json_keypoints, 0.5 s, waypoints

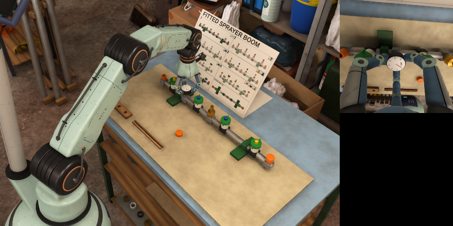R 596 147 92, 0 0 -100, -45 -89 0, 37, tips 0 -28 146, 23 13 146, -22 13 146. Base. Camera -195 -682 1104, 46 54 -71, 76 -65 0
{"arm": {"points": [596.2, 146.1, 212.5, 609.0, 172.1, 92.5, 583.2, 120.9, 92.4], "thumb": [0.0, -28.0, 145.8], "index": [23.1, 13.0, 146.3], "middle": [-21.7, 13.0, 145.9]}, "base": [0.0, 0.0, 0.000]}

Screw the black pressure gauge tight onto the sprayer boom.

{"arm": {"points": [595.9, 146.3, 212.4, 614.4, 157.1, 92.5, 577.6, 136.3, 92.3], "thumb": [0.0, -15.6, 141.4], "index": [5.2, 4.0, 138.3], "middle": [-6.8, 4.2, 138.7]}}
